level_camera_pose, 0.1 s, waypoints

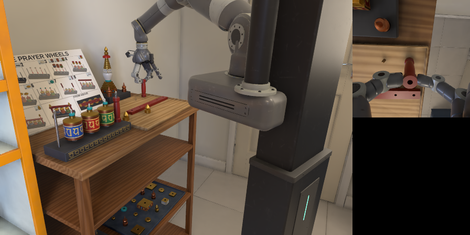R -169 307 1400, 1 100 3, 50 -3 87, 20, tips 0 -25 157, 30 116 165, 0 19 159, -30 118 163. Base. Camera 396, 1 34 94, 100 -2 0
R458577600501600503550497587020t500500500i500500500m500500500r500500500 B500500500

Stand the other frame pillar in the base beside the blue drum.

R458565598502600503551497586006t500505499i500491506m500492498r500490507
